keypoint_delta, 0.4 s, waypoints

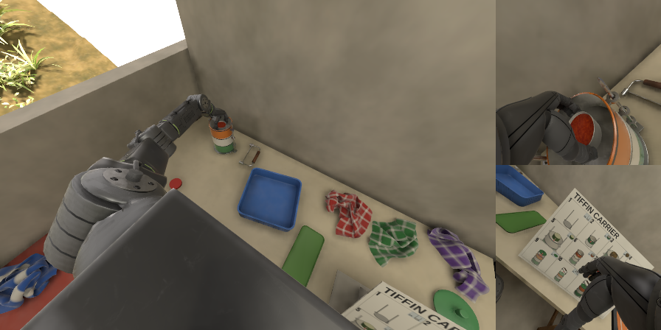R 332 558 -295, 0 100 0, 57 0 82, 81, tips 13 -10 103, 18 89 104, 3 90 105, -11 90 102, -24 88 86. L -136 584 661, 0 100 0, -59 0 -81, 48, tips 13 -4 104, 20 -64 105, 5 -65 105, -8 -35 50, -18 -34 45. Base. Head 35 55. Camera 1546, 0 82 57, 100 0 0

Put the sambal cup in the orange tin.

R500500500500500500500500500 L500506500508500512491500488t500495500i500502499m500503499r500501501l500500500 B500500500
